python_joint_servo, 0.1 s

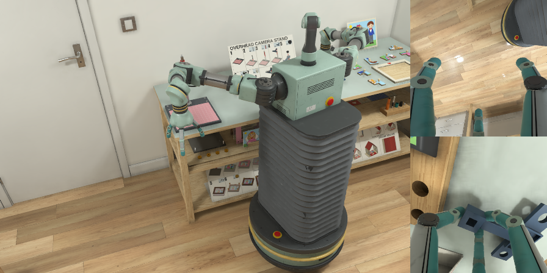R joints 91 63 -110 65 -107 86 -10, 504 -556 40, 1 0 -100, -97 25 -1, 33, tips 0 -36 146, 16 10 146, -16 10 146. L joints 102 42 65 113 30 127 66, 49 607 253, 0 0 -100, 0 -100 0, 142, tips 0 82 147, 71 -41 147, -71 -41 147. Torso joints 255. Base. Camera -1164 1071 1216, 73 -34 -59, -47 -88 -7
right.servo_j([1.593, 1.101, -1.919, 1.140, -1.862, 1.506, -0.174])
right.gripper.move(0.033)
right.move_thumb(0.000, -0.036, 0.146)
right.move_index(0.016, 0.010, 0.146)
right.move_middle(-0.016, 0.010, 0.146)
left.servo_j([1.779, 0.731, 1.137, 1.972, 0.517, 2.224, 1.157])
left.gripper.move(0.142)
left.move_thumb(0.000, 0.082, 0.147)
left.move_index(0.071, -0.041, 0.147)
left.move_middle(-0.071, -0.041, 0.147)
torso.move(0.255)
base.move(0.000, 0.000, 0.000)

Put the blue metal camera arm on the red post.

right.servo_j([1.716, 1.102, -1.937, 1.229, -1.917, 1.640, -0.153])
right.gripper.move(0.018)
right.move_thumb(0.000, -0.012, 0.137)
right.move_index(-0.012, -0.007, 0.126)
right.move_middle(0.012, -0.007, 0.126)
left.servo_j([1.778, 0.732, 1.138, 1.971, 0.517, 2.224, 1.158])
base.move(0.000, 0.000, -0.001)
